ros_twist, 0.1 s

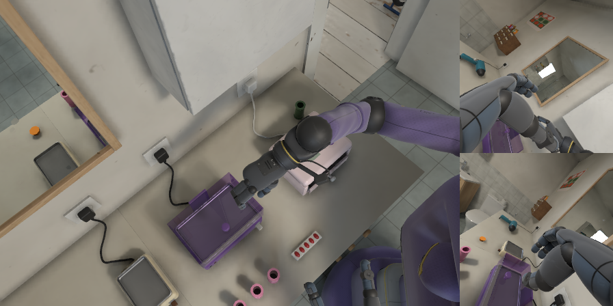R 589 -155 1204, 32 21 -93, 80 47 38, 40, tips 17 12 105, 26 68 107, 7 68 107. L 428 23 1328, 43 -90 13, -90 -43 1, 83, tips 17 11 104, 26 -92 107, 7 -92 107. Camera 552 106 2011, 10 -41 -91, -99 -7 -8

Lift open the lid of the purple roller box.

right_twist: {linear: {x: 0.105, y: 0.097, z: -0.172}, angular: {x: -0.94, y: 0.15, z: 0.31}}
right_gripper: {position: 0.041}
right_thumb: {thumb_x: 0.000, thumb_y: 0.000, thumb_z: 0.000}
right_index: {index_x: 0.000, index_y: 0.000, index_z: 0.000}
right_middle: {middle_x: 0.000, middle_y: 0.000, middle_z: 0.000}
left_twist: {linear: {x: 0.000, y: 0.000, z: 0.000}, angular: {x: 0.00, y: 0.00, z: 0.00}}
left_gripper: {position: 0.083}
left_thumb: {thumb_x: 0.000, thumb_y: 0.000, thumb_z: 0.000}
left_index: {index_x: 0.000, index_y: 0.000, index_z: 0.000}
left_middle: {middle_x: 0.000, middle_y: 0.000, middle_z: 0.000}
